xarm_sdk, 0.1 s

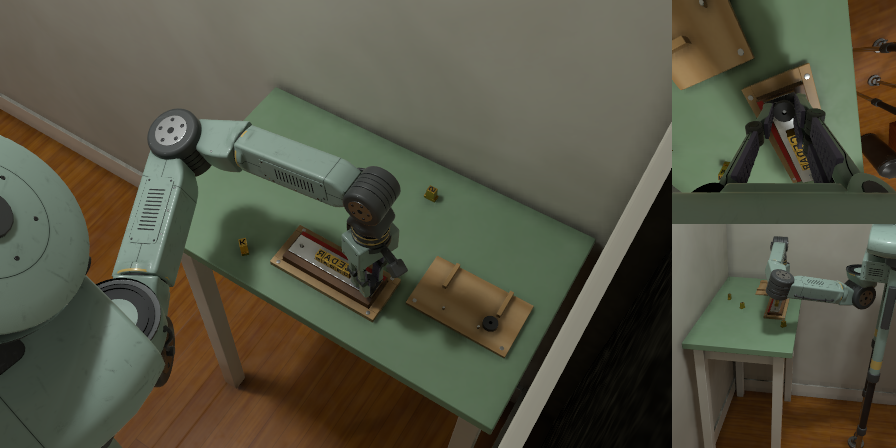R 617 -142 53, 0 -1 -100, -98 20 0, 25. Base. Camera 104 -564 1195, 40 39 -83, 68 -73 -2
arm.set_servo_cartesian([616.8, -142.1, 53.3, -180.0, -0.4, -101.3])
arm.set_gripper_position(179)
base.move(0.0, 0.0, 0.0)

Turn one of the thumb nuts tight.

arm.set_servo_cartesian([617.6, -140.9, 52.3, -180.0, -0.4, -128.8])
arm.set_gripper_position(143)
